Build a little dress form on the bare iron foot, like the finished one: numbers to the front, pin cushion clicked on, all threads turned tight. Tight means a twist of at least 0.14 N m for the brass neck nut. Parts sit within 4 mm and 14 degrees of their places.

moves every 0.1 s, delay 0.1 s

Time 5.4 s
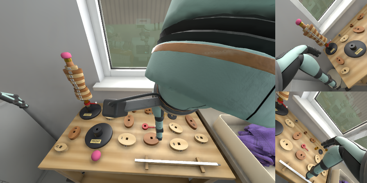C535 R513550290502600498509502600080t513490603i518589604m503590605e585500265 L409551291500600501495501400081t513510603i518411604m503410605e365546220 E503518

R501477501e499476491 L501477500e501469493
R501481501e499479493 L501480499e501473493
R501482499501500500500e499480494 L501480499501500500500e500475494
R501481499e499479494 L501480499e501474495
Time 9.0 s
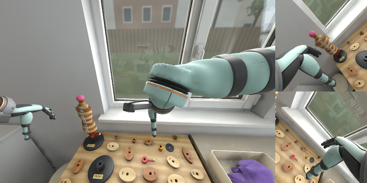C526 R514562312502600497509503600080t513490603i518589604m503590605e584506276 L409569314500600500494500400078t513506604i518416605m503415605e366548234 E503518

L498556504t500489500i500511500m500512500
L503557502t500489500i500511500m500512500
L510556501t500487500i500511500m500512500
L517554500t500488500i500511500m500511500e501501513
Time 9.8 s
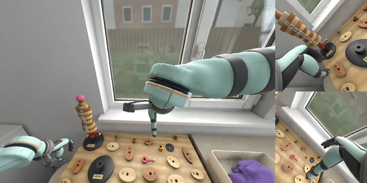C526 R514562312502600497509503600080t513490603i518589604m503590605e584506276 L419617315500600500494500400031t513482604i518440605m504437605e366563239 E503518

L554523487t500499500i500502500m500501500
L556519486t500494499i500504499m500502499
L557516486t499502500i500497500m500501500
L557514485
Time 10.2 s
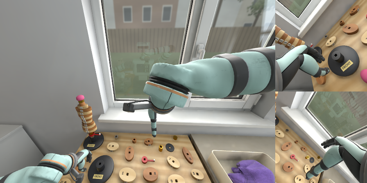C526 R514562312502600497509503600080t513490603i518589604m503590605e584506276 L442630311500600500495500400024t513478604i518444605m504440605e375589251 E503518

L557512485i500497501
L557510485
L558509485
L558508485
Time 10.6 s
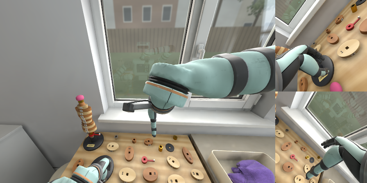C526 R514562312502600497509503599080t513490603i518589604m503590605e584506276 L466636304500600500494500400026t512479604i518441605m504441605e395610263 E503518

L558507484500500500500
L558506484e561523502
L558506485e559516501
R500499499 L558506485e556510499
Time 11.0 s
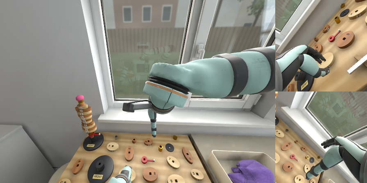C526 R514562312502600497509503599080t513490603i518589604m503590605e584506276 L492640298500600500495500400026t512480604i518441606m504442605e422625266 E503518

L557506484e554505499
L557505484e552499500
L556505485e549494502
L554504486e545485511
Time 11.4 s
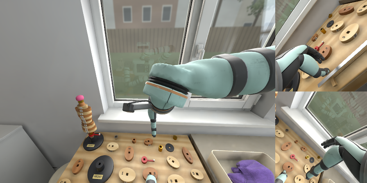C526 R514562312502600497509503599080t513490603i518589604m503590605e584506276 L517643292499600500495500400026t512480604i518441606m504442605e447627264 E503518

L544503489e535479519
L532502492e525479520
L516501496e512487513
Le502495506
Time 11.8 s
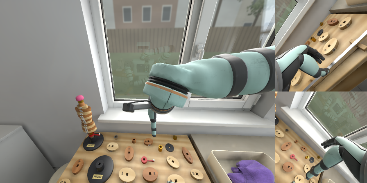C526 R514562312502600497509503599080t513490603i518589604m503590605e583506276 L537645287499600501495500400026t512480604i518441606m504442605e464620270 E503518

hold
hold
L499499499
hold
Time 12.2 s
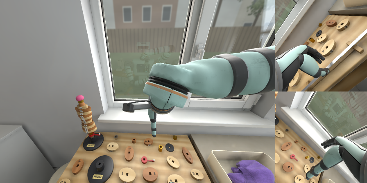C526 R514562312502600497509503600080t513490603i518589604m503590605e584506276 L538645287500600500495500400026t512480604i518441606m504442605e465619271 E503518

L499498499
hold
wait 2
L500504500t500498500i500503499e499496506
L501509501t501494499i500505499m500502500e499492512
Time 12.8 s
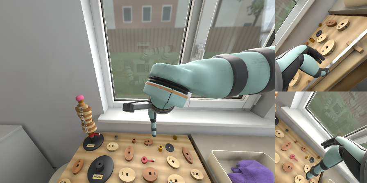C526 R514562312502600497509503600080t513490603i518589604m503590605e584506276 L538645287500600500495500400026t512480604i518441606m504442605e465619271 E503518

L501512501t500500501i500501500m500501500e499489515
L500513500t500498500i500502500m500501500e499488515
L499509499t500500501m500502500e499490512
L499505499i500501500m499500500e500493509
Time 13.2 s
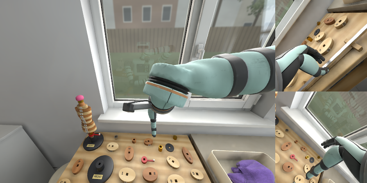C526 R514562312502600497509503599080t513490603i518589604m503590605e583506276 L539651287500600500495500400021t513477604i518444605m504443605e464614277 E503518

Lt500495499i500502500m500501500e500495505
Lt500498500i500501500m500502500
Lt500498500m500501500
Lt500495499i500503500m500502500
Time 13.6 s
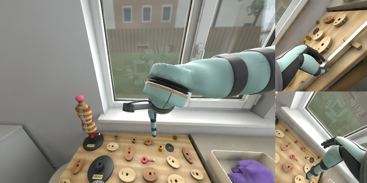C526 R514562312502600497509503600080t513490603i518589604m503590605e583506276 L539653287500600500495500400017t513474604i518446605m503444605e464613278 E503518

Lt500496500i500504500m500504500
L499499499t500496500i500504500m500505500e501495505
Li500504500m500505500e501494506
Li500504500m500505500
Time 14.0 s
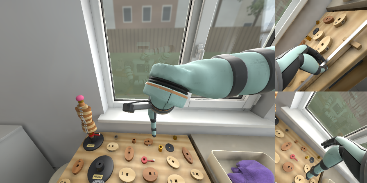C526 R514562312502600497509503600080t513490603i518589604m503590605e583506276 L539653287500600500494500400010t513471604i518449605m503448605e464613279 E503518

Lt500501500i500499500m500505500
Lt500498499i500501499m500500499
Lt500493498i500504499m500500499
Lt501488496i500507498m500501498
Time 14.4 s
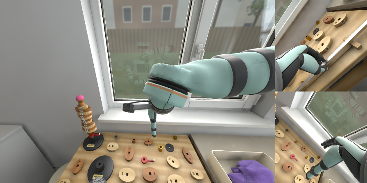C526 R514562312502600497509503600080t513490603i518589604m503590605e583506276 L539653287500600500495500400008t513471604i518451605m503451605e464612280 E503518

Lm500503499
hold
Li499507497
hold
hold
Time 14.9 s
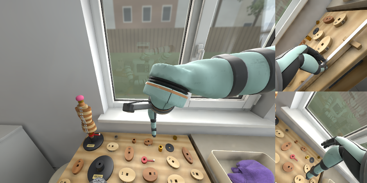C526 R514562312502600497509503600080t513490603i518589604m503590605e584506276 L539653287500600500495500400006t513469604i518451605m503451605e464612280 E503518

L500486500e502491508
L498473500
L491467503500500499500
L484466508500500497500
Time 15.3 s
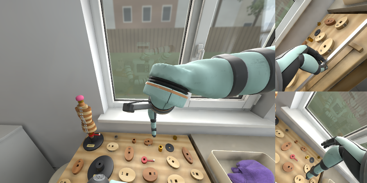C526 R514562312502600497509503600080t513490603i518589604m503590605e583506276 L539647287500600500494500400006t513469604i518451605m503451605e465610281 E503518

L475466513500500493500
L469467516500499489500
L466469518500499486500
L466470518499500485500
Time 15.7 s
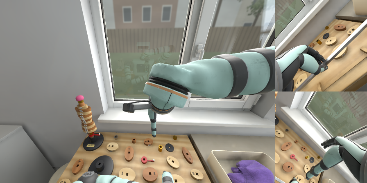C526 R514562312502600497509503600080t513490603i518589604m503590605e583506276 L529633293511599499495500400006t513469604i518451605m503451605e453611285 E503518

L468471517499500485500e449488511
L470472516500500484500
L472473515500500484500
L473475515499500484500
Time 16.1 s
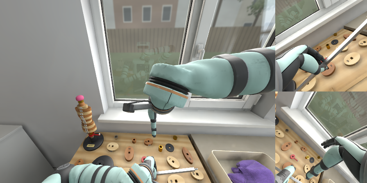C526 R514562312502600497509503600080t513490603i518589604m503590605e584506276 L516620301535594498495500400006t513469604i518451605m503451605e431607289 E503518

L474475514499500484500
L474475513500500484500
L475475513500500484500
L476476513499500484500
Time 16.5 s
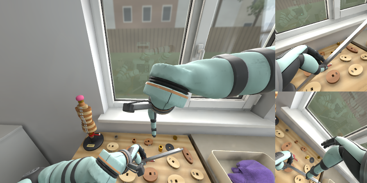C526 R514562312502600497509503600080t513490603i518589604m503590605e584506276 L505609307556583497494500400006t513469604i518451605m503451605e411604284 E503518

L476477512499499484500
L476477512499499483500
L476477511499500483500
L475478511499500484500
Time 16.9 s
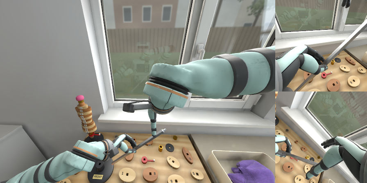C526 R514562312502600497509503600080t513490603i518589604m503590605e584506276 L495599313575566496495500400006t513469604i518451605m503451605e396602274 E503518

L473479511500500484500
L472480510500500483500
L469483509499500483500
L466487508499500484500
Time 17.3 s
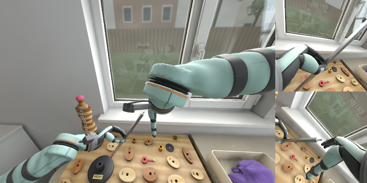C526 R514562312502600497509503600080t513490603i518589604m503590605e584506276 L483589318589546495495500400006t513469604i518451605m503450605e385599262 E503518

L463493505499500484500
L460499503499500483500e488502463
L459507500499499483500e500521460
L458515497500499484500e513537460
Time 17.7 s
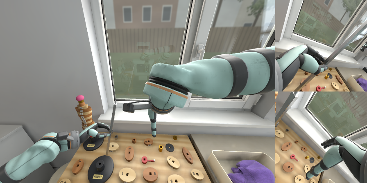C526 R514562312502600497509503600080t513490603i518589604m503590605e584506276 L467586321597522494494500400006t513469604i518451605m503451605e376597247 E503518

L461520494500500486500e522541463
L466521492500501489500e523534470
L475519492500501494500t501491498m501504498
L483515493
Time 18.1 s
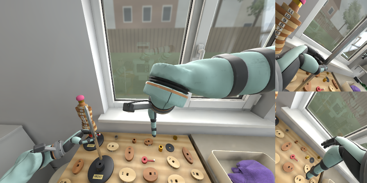C526 R514562312502600497509503600080t513490603i518589604m503590605e584506276 L449593320600502495495500400006t513469604i518451605m503450605e383611230 E503518

L492507495
hold
hold
hold
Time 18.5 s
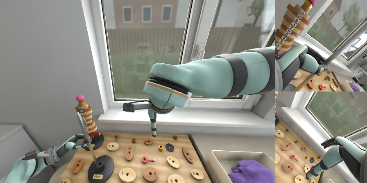C526 R514562312502600497509503600080t513490603i518589604m503590605e584506276 L443597319600500495495500400006t513470605i518452605m504451605e385614227 E503518

hold
hold
L502498499
L503498499
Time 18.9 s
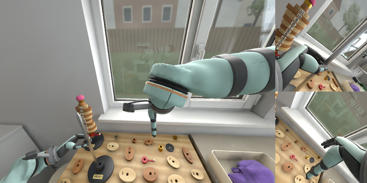C526 R514562312502600497509503599080t513490603i518589604m503590605e584506276 L444597318600500495495500400006t513470605i518452605m504451605e385614227 E503518

hold
hold
Lt502490496m500503499
hold
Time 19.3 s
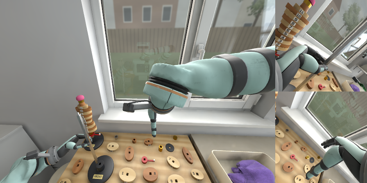C526 R514562312502600497509503600080t513490603i518589604m503590605e584506276 L444597319600500495495500400006t513470605i518452605m504451605e385614227 E503518

L503500500499499500500
L506504503497498501500
L507505504497497501500
hold
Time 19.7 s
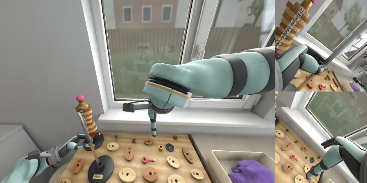C526 R514562312502600497509503600080t513490603i518589604m503590605e584506276 L445598319600500496496498400006t513470604i518452605m504451605e385614227 E503518

hold
hold
hold
L499499500
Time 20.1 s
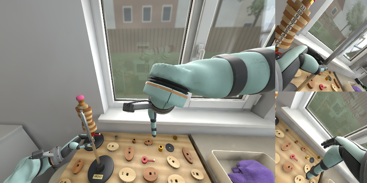C526 R514562312502600497509503599080t513490603i518589604m503590605e584506276 L446599320600501498498497400006t513470604i518452605m504451605e385614227 E503518

L497501500
L498501500
hold
L502499499
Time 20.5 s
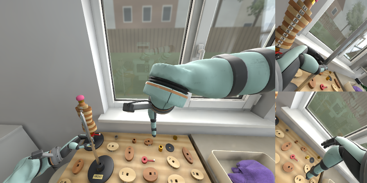C526 R514562312502600497509503600080t513490603i518589604m503590605e584506276 L445600320600501498498497400006t513470604i518452605m504451605e386614227 E503518

L502500499
L503501500
L503502500
L502503500
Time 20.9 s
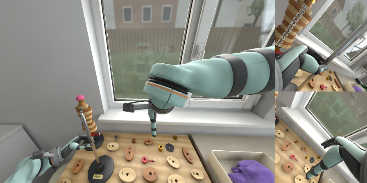C526 R514562312502600497509503600080t513490603i518589604m503590605e584506276 L445601321600500498498497400006t513470604i518452605m504451605e386614228 E503518

L501503499
hold
hold
hold
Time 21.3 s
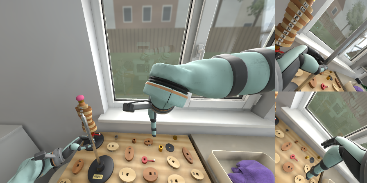C526 R514562312502600497509503599080t513490603i518589604m503590605e584506276 L446603321600501498498497400006t513470604i518452605m504451605e387615227 E503518

L502507499500501501500
L503516498501502502500
L503518498501502502500
L503516498501502502500t502493498i500505499m500503499
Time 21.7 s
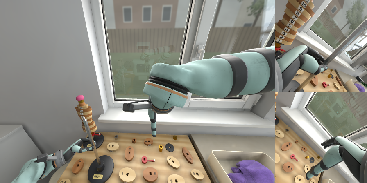C526 R514562312502600497509503600080t513490603i518589604m503590605e584506276 L446608321600502496496497400006t513470604i518452605m504451605e388617227 E503518

L502508498t501498500i500502500m500501500
L501501499t500501500i500499500m500499500
Lt500501500m500499500
Lt500501500i500498500m500498500
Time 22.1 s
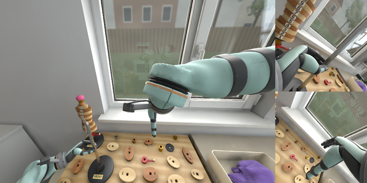C526 R514562312502600497509503600080t513490603i518589604m503590605e584506276 L447611320600503495495498400008t513471605i518451605m504450605e390619227 E503518

Lt500502500i500497500m500497500
Lt500506500i500494500m500494500
Lt500512500i500489500m500489500
hold
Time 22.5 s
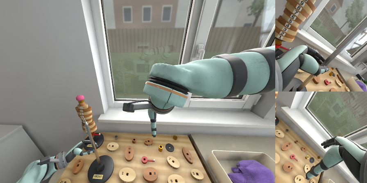C526 R514562312502600497509503600080t513490603i518589604m503590605e584506276 L447611320600504495495498400016t513475605i518446605m504445605e390619227 E503518

hold
Li500497500
hold
hold
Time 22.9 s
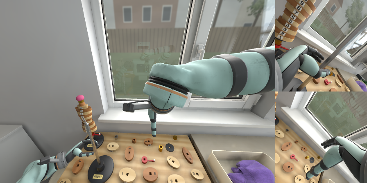C526 R514562312502600497509503600080t513490603i518589604m503590605e584506276 L447611320600504495495498400033t513483604i518438605m504438605e390619227 E503518

hold
hold
hold
L488498499
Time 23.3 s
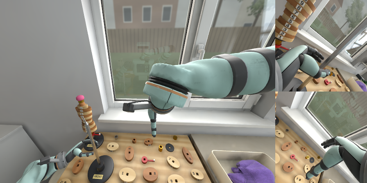C526 R514562312502600497509503600080t513490603i518589604m503590605e584506276 L447611320600504495495498400034t513484604i518437605m504437605e390619227 E503518

L475498500500500501500
L476497502500500507500
L483495503501500514500
L489493505502500521500
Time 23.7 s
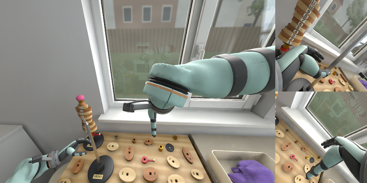C526 R514562312502600497509503600080t513490603i518589604m503590605e584506276 L438611321599511495495498400034t513484604i518437605m504437605e387615227 E503518

L493492508502500526500
L496492509502500528500
L498492508502500529500
L499491506502500529500
